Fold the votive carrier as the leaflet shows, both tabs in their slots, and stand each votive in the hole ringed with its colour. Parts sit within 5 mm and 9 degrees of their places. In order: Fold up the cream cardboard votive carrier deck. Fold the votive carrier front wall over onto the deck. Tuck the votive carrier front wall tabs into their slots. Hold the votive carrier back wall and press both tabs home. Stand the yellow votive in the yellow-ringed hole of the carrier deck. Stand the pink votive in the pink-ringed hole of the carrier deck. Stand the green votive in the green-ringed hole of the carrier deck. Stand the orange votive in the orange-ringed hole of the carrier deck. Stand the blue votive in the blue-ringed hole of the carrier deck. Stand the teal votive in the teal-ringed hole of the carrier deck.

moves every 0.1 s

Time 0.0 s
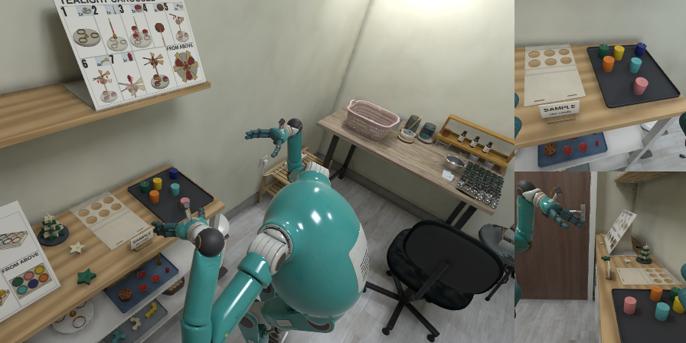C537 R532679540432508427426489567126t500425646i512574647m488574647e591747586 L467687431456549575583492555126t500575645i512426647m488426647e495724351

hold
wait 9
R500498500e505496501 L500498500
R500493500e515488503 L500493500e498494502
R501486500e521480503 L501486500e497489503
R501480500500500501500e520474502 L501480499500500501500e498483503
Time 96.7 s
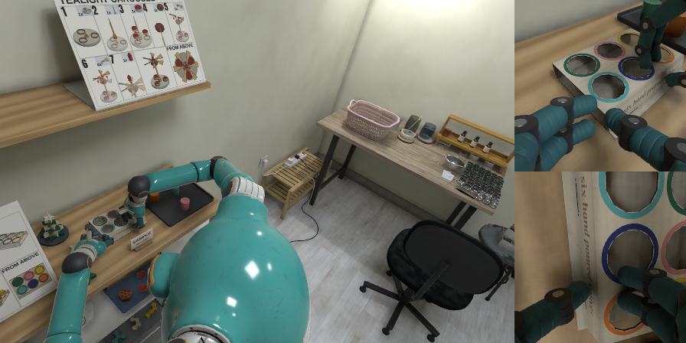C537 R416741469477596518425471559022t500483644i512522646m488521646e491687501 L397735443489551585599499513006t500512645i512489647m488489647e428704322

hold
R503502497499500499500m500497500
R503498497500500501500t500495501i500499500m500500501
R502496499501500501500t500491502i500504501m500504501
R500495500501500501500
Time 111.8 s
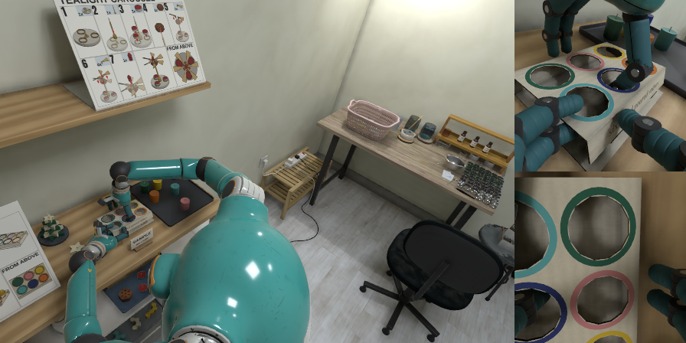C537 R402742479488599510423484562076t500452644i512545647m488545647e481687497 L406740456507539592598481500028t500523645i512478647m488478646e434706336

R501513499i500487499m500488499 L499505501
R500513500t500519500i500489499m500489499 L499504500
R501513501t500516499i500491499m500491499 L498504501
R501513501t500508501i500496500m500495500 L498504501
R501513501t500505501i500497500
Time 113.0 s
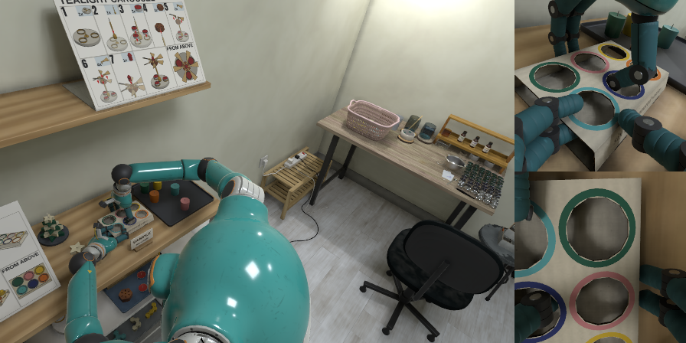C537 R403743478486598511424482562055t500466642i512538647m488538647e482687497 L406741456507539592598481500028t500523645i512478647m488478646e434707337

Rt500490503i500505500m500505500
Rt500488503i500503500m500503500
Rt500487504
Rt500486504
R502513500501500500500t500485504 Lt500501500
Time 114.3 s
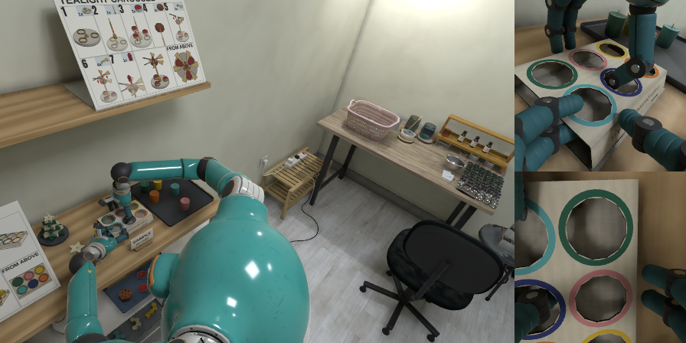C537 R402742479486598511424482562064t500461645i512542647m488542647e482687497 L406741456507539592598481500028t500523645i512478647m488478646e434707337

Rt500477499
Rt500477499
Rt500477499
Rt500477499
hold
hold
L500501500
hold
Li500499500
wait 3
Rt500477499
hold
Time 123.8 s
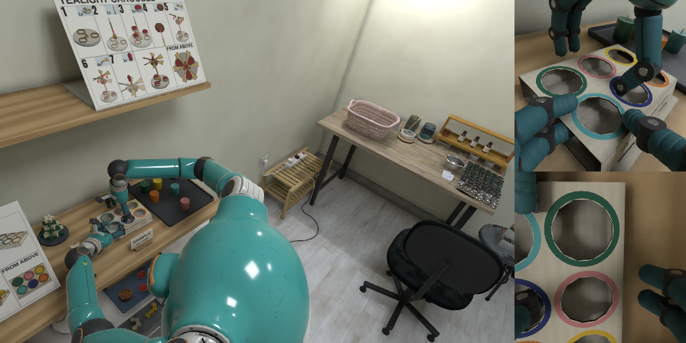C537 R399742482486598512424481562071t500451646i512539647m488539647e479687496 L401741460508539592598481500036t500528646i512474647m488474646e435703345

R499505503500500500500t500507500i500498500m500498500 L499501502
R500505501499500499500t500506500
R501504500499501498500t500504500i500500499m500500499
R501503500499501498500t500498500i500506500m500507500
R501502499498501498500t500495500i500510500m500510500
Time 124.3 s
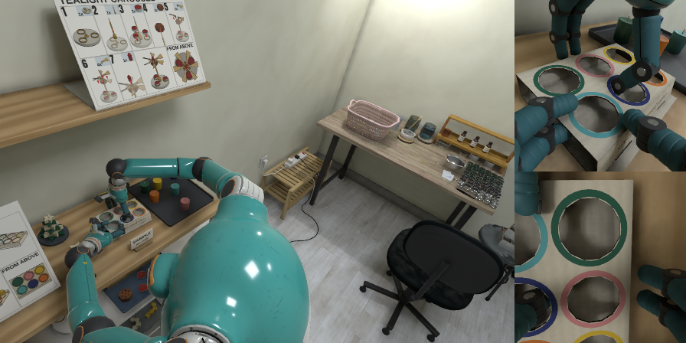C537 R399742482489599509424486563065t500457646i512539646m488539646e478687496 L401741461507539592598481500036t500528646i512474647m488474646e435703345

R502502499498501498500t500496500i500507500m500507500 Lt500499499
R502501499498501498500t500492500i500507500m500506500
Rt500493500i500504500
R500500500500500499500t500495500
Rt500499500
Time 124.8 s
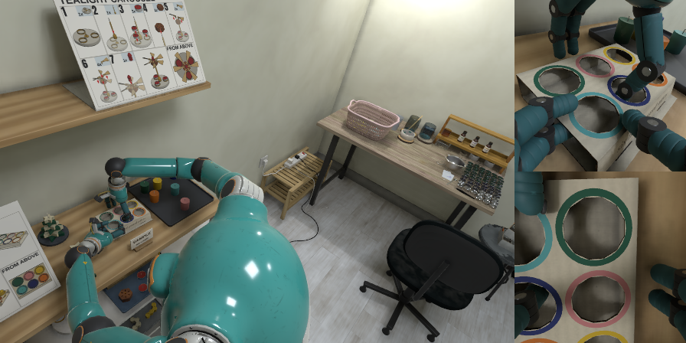C537 R399743482493600507424490565084t500448646i512549647m488549647e477687495 L401741461507539592598481500035t500527645i512474647m488474646e435703345

R500501500t500501500
hold
Rt500501500
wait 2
L501501499
hold
Lt500501501
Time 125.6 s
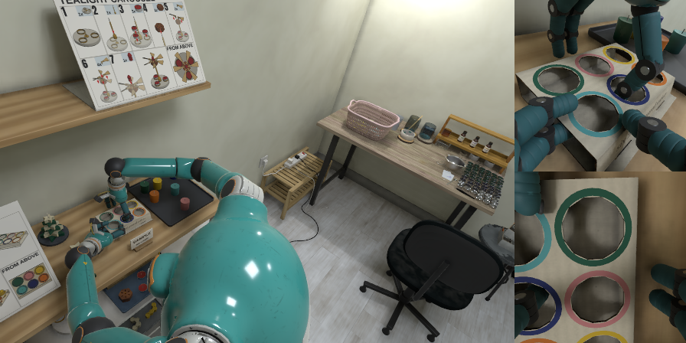C537 R399743482493600507424490564083t500449646i512549647m488549647e477687495 L401741460507539592598481500036t500527645i512474647m488474646e435703345

L500500500
hold
R501500499 L501500499
R502499499 L503501497
R503499498 L505501496
R503500497 L506500496
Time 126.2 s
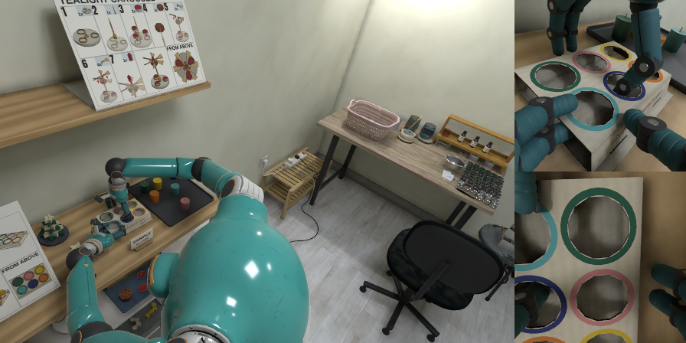C537 R400742481493600507424490564083t500449646i512549647m488549647e477687496 L403741459507539592598481500036t500528646i512474647m488474646e435704343

L505500495
R501501499 L504501496
L503501498
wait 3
R500502500
R500505500
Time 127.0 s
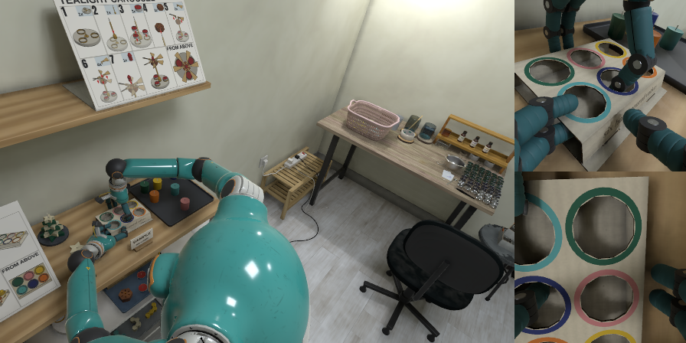C537 R401743481493600507424490565083t500449646i512549647m488549647e478687496 L404741458507539592598481500036t500528646i512474647m488474646e434705340

R500508500
R500510500
R501511500
R501511500
Rt500501501
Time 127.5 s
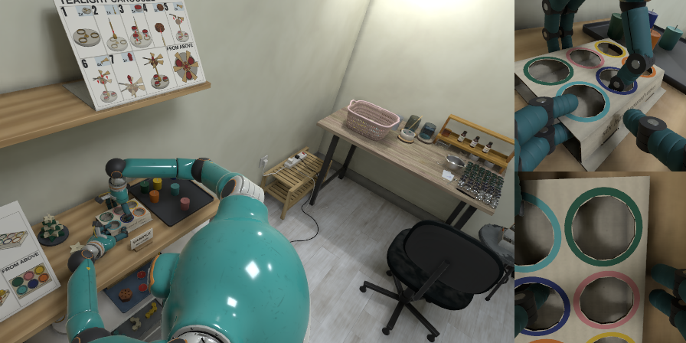C537 R401743481494600505424492564083t500449645i512549647m488549647e477687495 L404741458507539592598481500036t500528646i512474647m488474646e435705340

hold
hold
hold
R501511500 L499499501
R501512500 L499498501
L499497501
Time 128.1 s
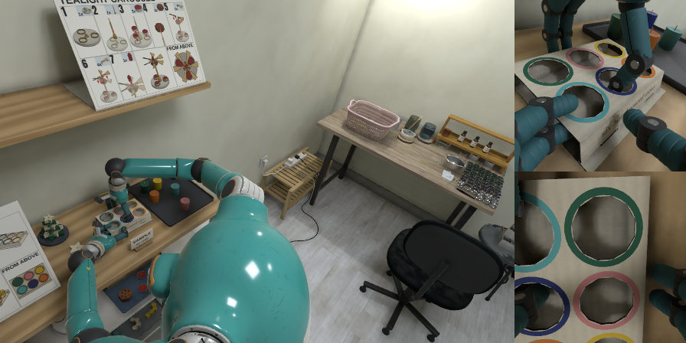C537 R401743481495600505424493564083t500449645i512549647m488549647e477687495 L404741458507539592598481500036t500528646i512474647m488474646e434705340

L498497501
Rt500501502 L498497501
L499497501
hold
R501512500 L499499500
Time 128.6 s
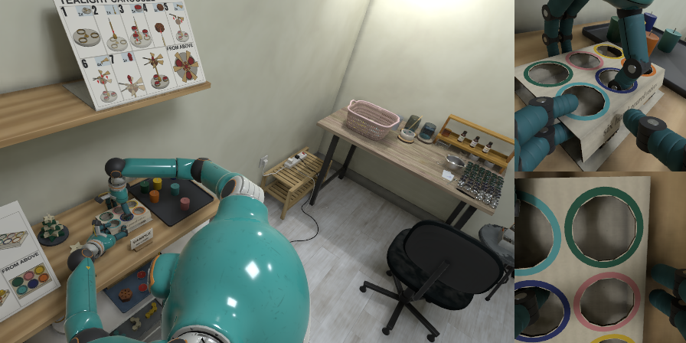C537 R401743481495600504424493564083t500449646i512549647m488549647e477687495 L404740458507539592598481500036t500528646i512474647m488474646e434705339

hold
L499500501
Rt500502501
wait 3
L498500501
L498500502
hold
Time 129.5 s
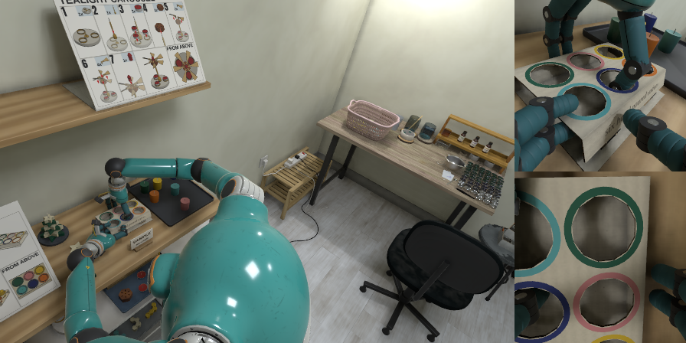C537 R401743481495600504424493564083t500449646i512549647m488549647e477687495 L404739458507539592598481500036t500528646i512474647m488474646e434705339

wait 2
R501510500t500502500
R501508500
R501507500
R501506500t500503501i500499500m500499500
R501505500t500504500i500498500m500498500
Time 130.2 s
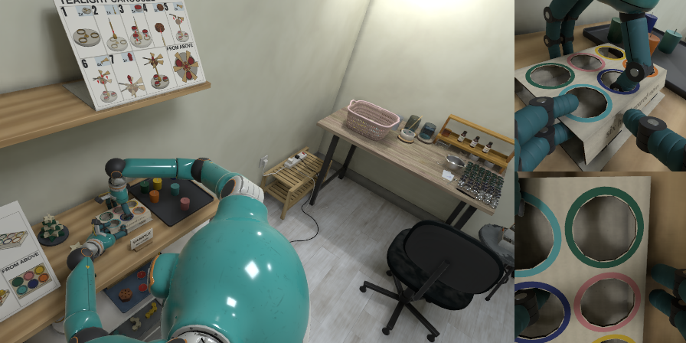C537 R401743480494600505424492564082t500450645i512549647m488549647e477687495 L404739458507539592598481500036t500528646i512474647m488474646e434705339

R501505499503500503500t500507500i500495500m500495500
R502505499t500512500i500491500m500492500
R502505499503500503500t500516499i500489499m500489499
R501505499503501503500t500516499i500490499m500490499
R502506500503501503500
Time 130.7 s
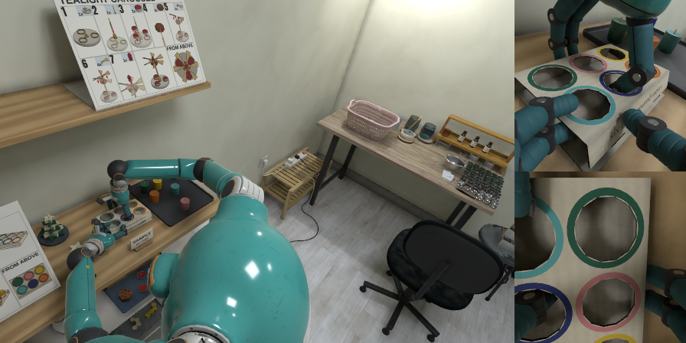C537 R402743480491599508424488564062t500461645i512540646m488539646e479687496 L404739458507539592598481500036t500528646i512474647m488474646e434705339

R502505500503500503500t500506500i500496500m500496500 L500501500
R503505499503500502500t500498501i500501500m500501500
R502505499t500493501i500503500m500504500 Lt500499499
Rt500491501i500504500m500504500
Rt500489501m500503500
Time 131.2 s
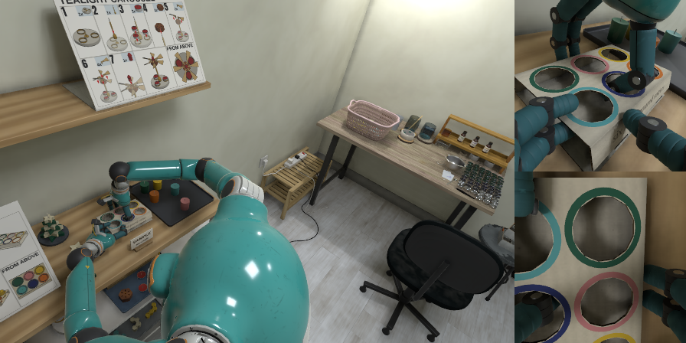C537 R402743480488599510425484564060t500464644i512541646m488541646e480688497 L404739458507539592598481500036t500527645i512474647m488474646e434705339

Rt500488501
Rt500488501
Rt500488501
hold
R502506500t500490501
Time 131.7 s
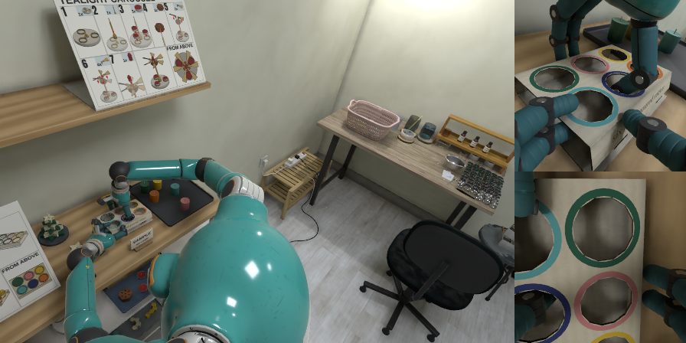C537 R402742479488599510425484564068t500457645i512543646m488543646e480687497 L404739458507539592598481500035t500527645i512474647m488474646e434705339

Rt500491501 Lt500502500i500498500m500498500
R502506499 L501501500500500501500t500503500i500496500m500497500
L502501500501501503500t500502500i500497500m500498500
Rt500492501 L502502499501501506500t500503500i500495500m500497500
L502503498500502509500i500496500
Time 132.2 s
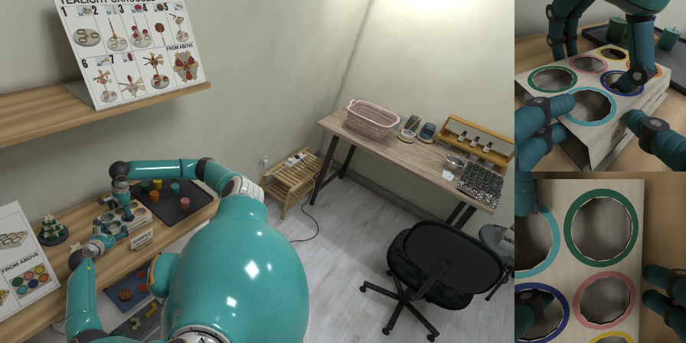C537 R402742480488599510425485564071t500455646i512543646m488543646e480687497 L404740458506539592599486499041t500529645i512471647m488472646e434705338

Rt500494501 L501504498500503511500i500496500
R502506499 L500505498500503513500i500498500
Rt500495500 L499506497501504514500
L498506497501504514500i500499500
Rt500495500 L498505497500503513500t500499500i500501500m500501500
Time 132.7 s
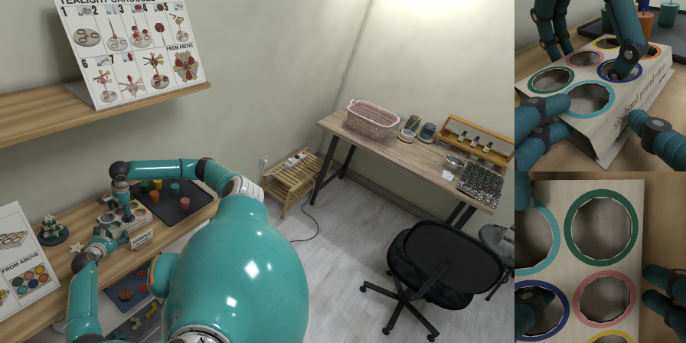C537 R402742479488599510425485564071t500455646i512543646m488543646e480687497 L404742456502540592599511493045t500531645i512468647m488470646e434707336

R502505499t500495500 L498504498500503511500t500495499i500505499m500504499
L498502499501502507500t500490498i500509499m500508499
R502506500t500496500 L499501500500500503500t500487497i500511498m500510498
Lm500508499
L500500501500500500500t500507502i500497501m500496501
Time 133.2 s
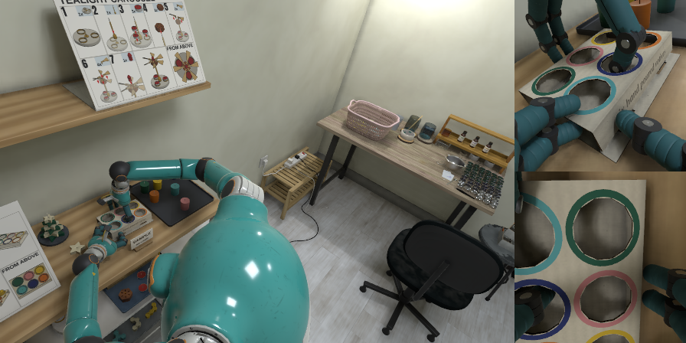C537 R402742479488599510425485564071t500454646i512543646m488543646e481687497 L404743456500541591597522490025t500520643i512477645m488479645e434707335

R501505500t500498500 L500501500t500512503i500494502m500493502
Lt500513503i500493502
R501506500t500497500i500499500m500499500 Lt500504501i500495501
R502506500501500501500t500501500 Lt500499500i500496501
R503505499502500501500t500506500i500495500m500495500
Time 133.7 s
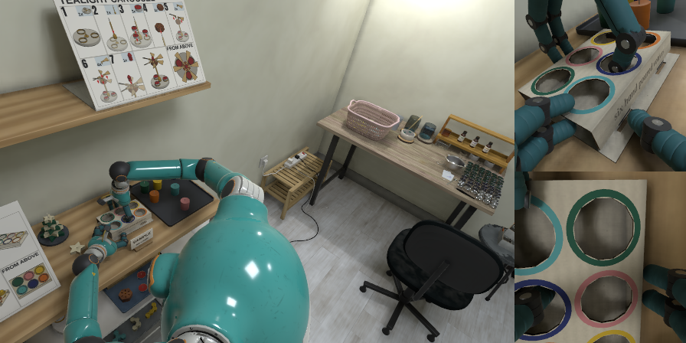C537 R402742479488599510425484564071t500454645i512542646m488542646e481687497 L404743456500541591597522490042t500531646i512470647m488473647e434707335

Rt500512499i500490499m500490499
Rt500513499i500489499m500490499 Li500501500
Rt500510500i500493500m500493500 Li500502499
R501504500t500507500i500493500m500493500 Li500503499
Rt500503500
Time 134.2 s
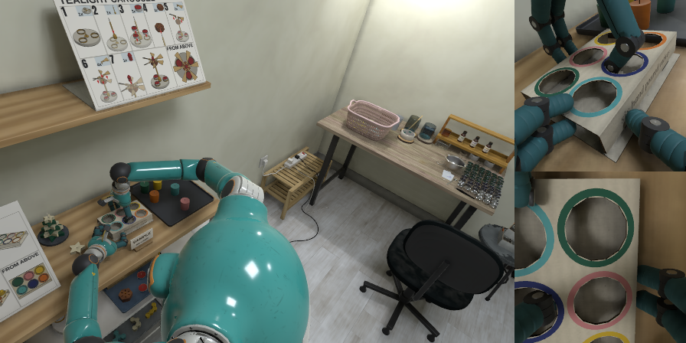C537 R402742479487599511425483564052t500466645i512535646m488535646e481688497 L404743456500541591597522490041t500530646i512471647m488473647e434707335

Rt500501500i500495500m500496500
Ri500497500m500497500
Rt500499500m500498500 Lt500499500
Ri500498500
Rt500498501
R501505499m500499500
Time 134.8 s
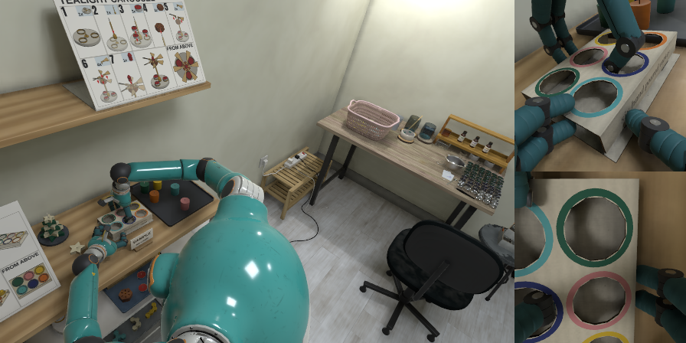C537 R402742479487598512425482564052t500466644i512534646m488534646e481688497 L404743456500541591597522490040t500529646i512471647m488473647e434707335

hold
Li500502500
Ri500498500
R501505500
Rt500497501 L499501501
R500505501 L499501502t500499499i500502499
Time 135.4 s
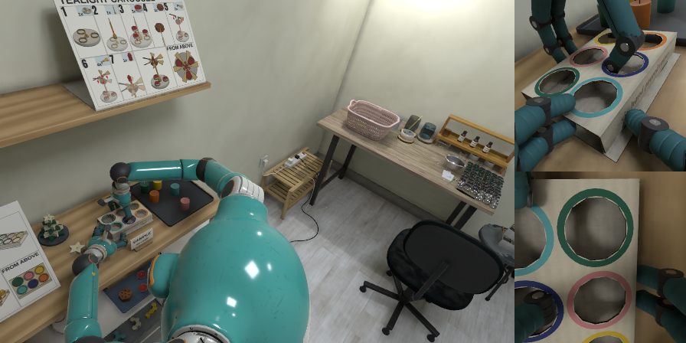C537 R402742479487599511425483564052t500465645i512535646m488535646e481688497 L404743456500541591597522490040t500529646i512472647m488473647e434707335

L499501502
R500506501i500499500 L499501502
hold
hold
hold
L499502500t500500501
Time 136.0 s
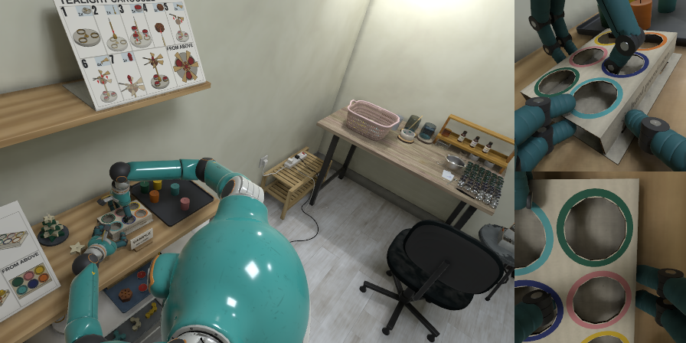C537 R402742479487599511425483564053t500464645i512535646m488535646e481687497 L403743456500540591597522490039t500529645i512472646m488473647e434707336

hold
L499503501
L499503501i500501500
L500503500
L500504500
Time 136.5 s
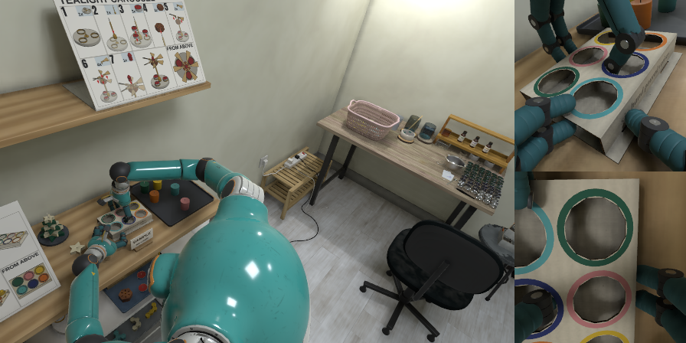C537 R402742479487599511425483564053t500464645i512535647m488535646e481687497 L403744456500540592597522490040t500529646i512472646m488473647e434707336

hold
L499504501i500501501
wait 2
R501504500t500499500m500499500 Li500501501
R501502500
R501501499i500501500m500501500 Lt500499499
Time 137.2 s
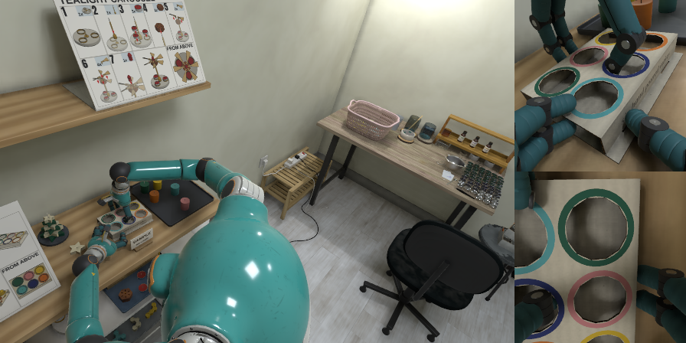C537 R402742479487599511425483564053t500464645i512535647m488535647e481687497 L403744456500540592597523490040t500529646i512473646m488473647e435707336

R502501498
R502501498t500497500i500502500m500502500 Lt500499499
R502500499t500498500i500499500m500499500
R502500499t500493500i500504500m500504500
R501499499t500485501i500513500m500513500
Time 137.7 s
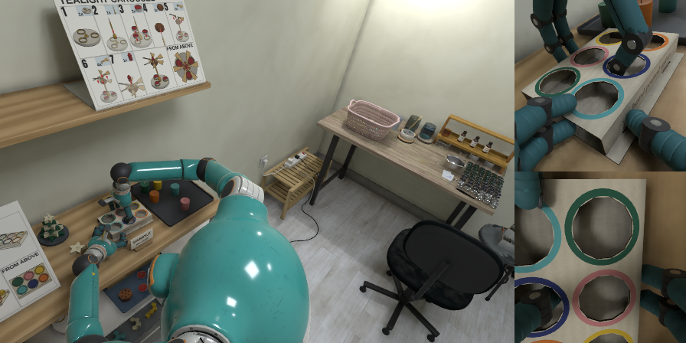C537 R403742479487598512425483564060t500462645i512539647m488539647e481688497 L403744456500540592597523490040t500530645i512473647m488473647e435707336

Rt500487500i500514499m500515499 Li500499500
R500500500t500488500m500510499
Rt500493500i500503500m500503500
Rt500498500i500499500m500499500
hold
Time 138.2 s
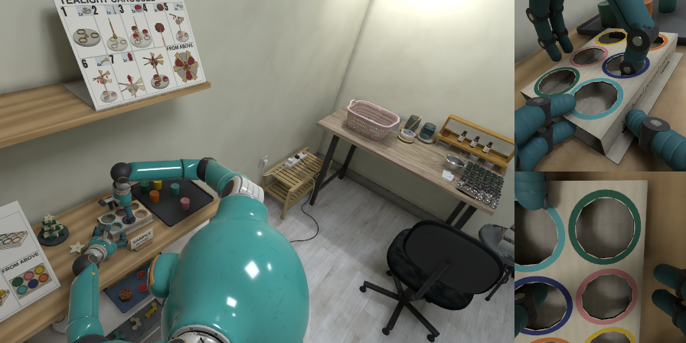C537 R403742478487599512425483564086t500447645i512551646m488551646e482687497 L403744456500540592597523490040t500529645i512472646m488473647e435707337

R500498501t500501500 Lt500499501
R499494501t500502500i500499500m500499500
R499490501
R499489500 Lt500499500i500500501
R499487500
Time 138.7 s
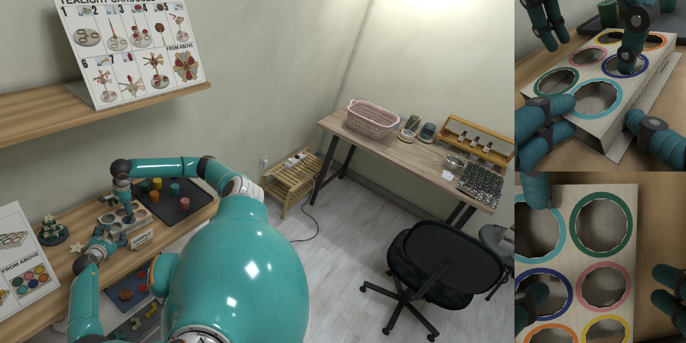C537 R403737479487598512425483564084t500449645i512550646m488550646e481686498 L403744456500540592597523490040t500529646i512472647m488473647e435707337

R499485500 L499503499
R499482500 L498501497
R500479500 L497499495
R500477500 L496497493t500500499
R500476500 L496493491t500501500
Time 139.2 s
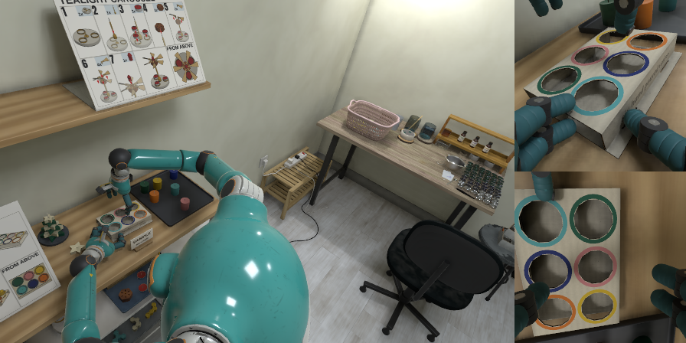C537 R403726479487598512425482564084t500449645i512550646m488550646e480681499 L402743454500541591597522490039t500528645i512472647m488472647e433707334

R500479500 L496488489t500501500i500500499
R500482500 L497484489
R500486500 L497481490
R500491500 L498479491
R499495500 L499480492
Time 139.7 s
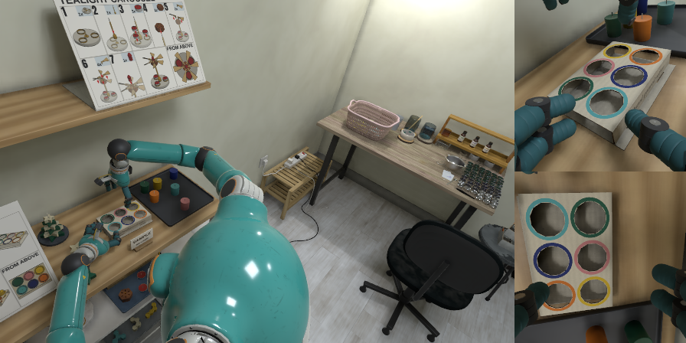C537 R403717479487598512425482564084t500449645i512550646m488550646e478677500 L401733448500541591597522490040t500529645i512472646m488472647e428704326

R500497500 L499484494
L499489496
L499494498
L500498500
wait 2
L500500500
hold
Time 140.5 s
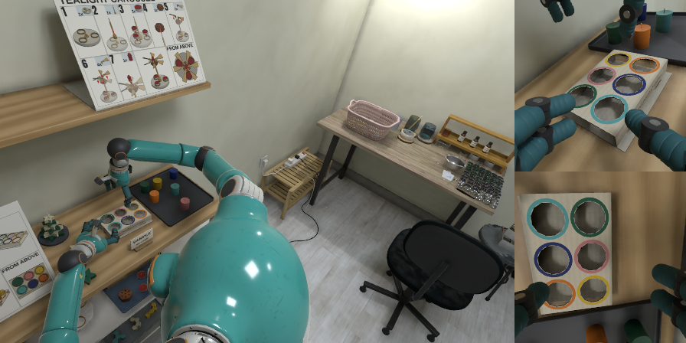C537 R403717479487598512425483564084t500449645i512550646m488550646e478677500 L400728447500540591597522490040t500529645i512472646m488472647e426702324

L501500499
hold
hold
hold
R502495500e502493503 L500494500e500500500
R504489499e504488505 L500487500t500504500i500496500m500495500e498497499
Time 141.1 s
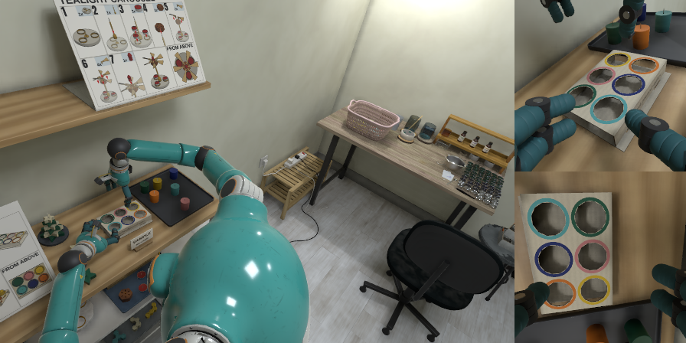C537 R404716479487598512425483564084t500449645i512550646m488550646e478676500 L400727447500540591597522490040t500529645i512472646m488472647e426702323

R509480498e506482507 L501477499500499500500t500511500i500489500m500488500e494492497
R515474496e511475510 L500471495499496499500m500489500e492490492
R525475495499500500500e518478511 L498472481499491496500e494497480
R535481492e525488510 L497477466499488494500e500507468
R542487491e531490510 L496482456499487493500
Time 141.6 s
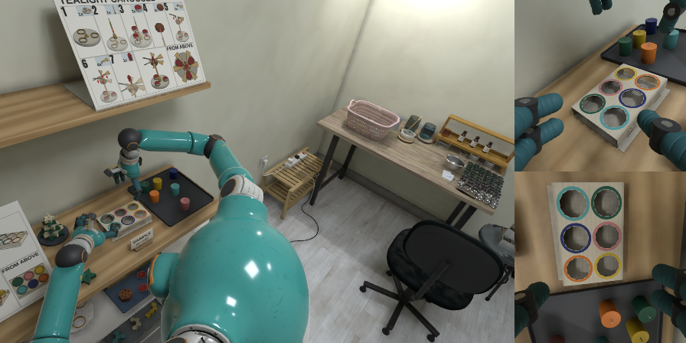C537 R415705477487598511425483564084t500449645i512550646m488550646e486666505 L400714439492542590599517501061t500539645i512461646m488461647e424700314

R545491491 L494482453500487493500
R545494490 L493485451499487493500
R545494490 L493488450499487494500
R541494491 L492489450499488495500
R536495492e532477500 L491490449499489495500
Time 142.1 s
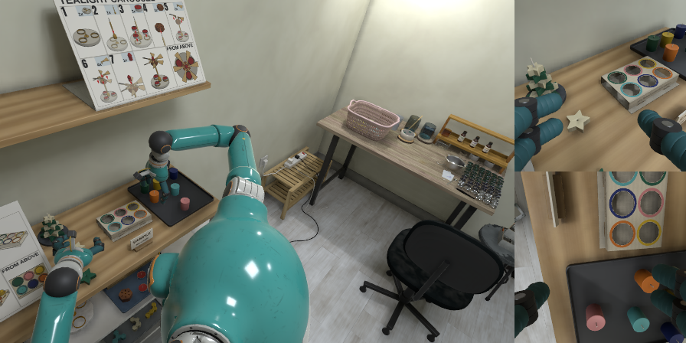C537 R440701473487598512425482564084t500449645i512550646m488550646e507654510 L397706411475545586597506525062t500540645i512461646m488461647e429704293

R525497494500499499500 L490491450499489495500
R515498497 L489492450499489496500
R507499499 L488493450499488496500
R502500500 L488493450499488496500
L488494451499489497500
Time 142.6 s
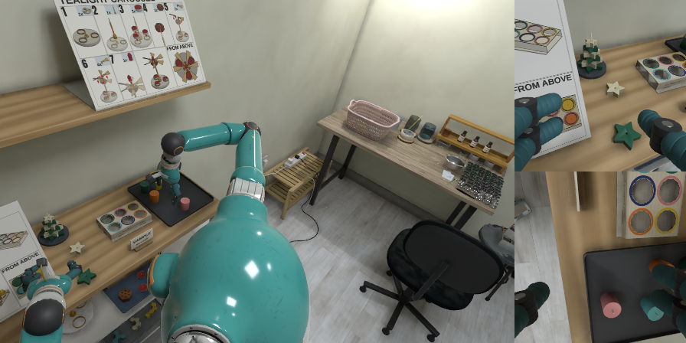C537 R448700471487598511425483563084t500449645i512550646m488550646e514651510 L392701383460548578589499546062t500540645i512461646m488461647e437702272

L487494451498489498500
L487495451498488498500
L486495451498488498500e520490470
L485496451498488498500e521489472
L485496452499487498500e521486473
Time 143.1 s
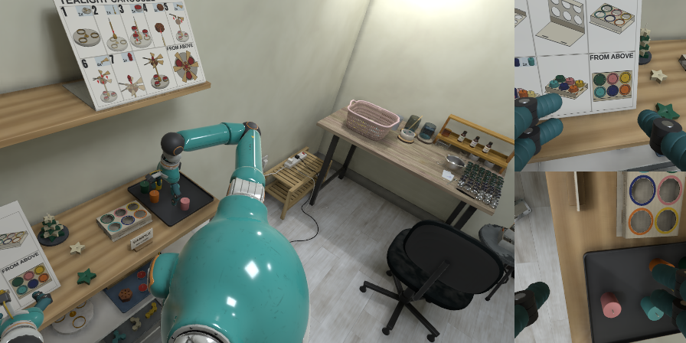C537 R448700471487599511425483564084t500449645i512550646m488550646e514651510 L385698355446552566576497565062t500540645i512461646m488461647e448695254

L484496452498487499500e520485475
L483498451498487499500
L483498451498486499500
L483498453497485499500
L483499457497485499500
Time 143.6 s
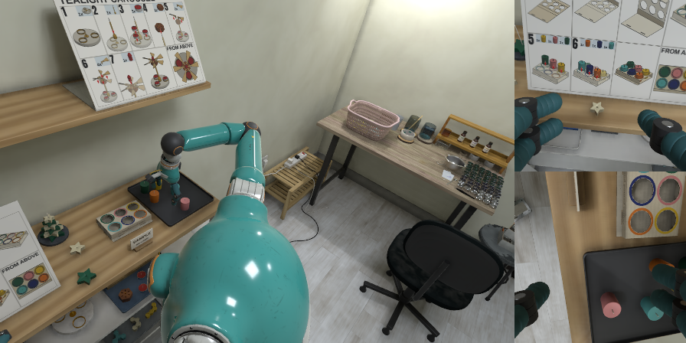C537 R448700471487599511425483564084t500449645i512550646m488550646e514651510 L376696327432556548557498582062t500540645i512461646m488461647e459687243

L484499462498486500500
L489499473498488500500
L494500485499491499500
L497499494
L499500499499498500500
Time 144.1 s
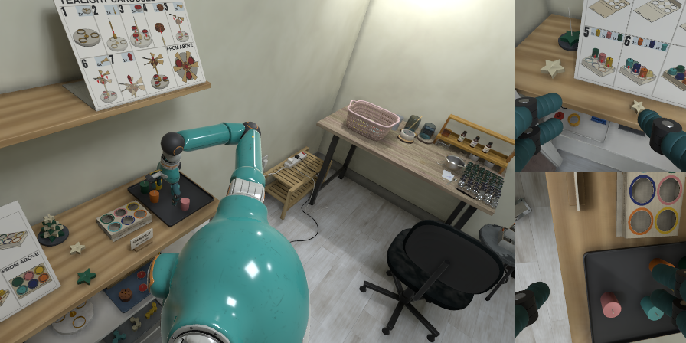C537 R448700471487599511425483564084t500449645i512550646m488550646e514650510 L371696314425557534541500591062t500540645i512461646m488461647e462685241

hold
L501500500500500500500
hold
L500500500
hold
